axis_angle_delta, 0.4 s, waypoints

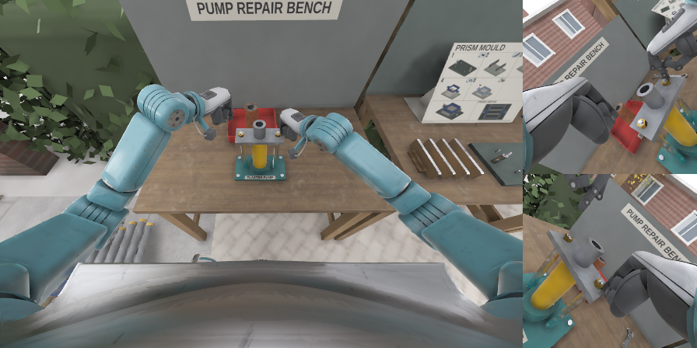R 546 -80 220, 34 13 -93, 84 41 37, 0, tips 21 44 80, 17 51 125, 6 44 75. L 546 93 287, 33 -17 -93, -82 43 -38, 0, tips 21 -44 80, 17 -48 125, 6 -44 74. Base. Head 0 58. Camera 112 -7 650, 53 0 -85, 0 -100 -1

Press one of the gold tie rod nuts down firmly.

right position: -0.3 0.2 5.3; rotation: 0.66 -0.04 0.75 2.7; thumb: 0.0 0.0 0.0; index: 0.1 0.0 0.0; middle: 0.0 -0.1 0.1
left position: 0.0 0.5 0.0; rotation: -1.00 -0.02 -0.04 0.3; thumb: 0.0 0.0 0.0; index: 0.0 0.0 0.0; middle: 0.0 0.0 0.1
base: 0.0 0.1 0.3
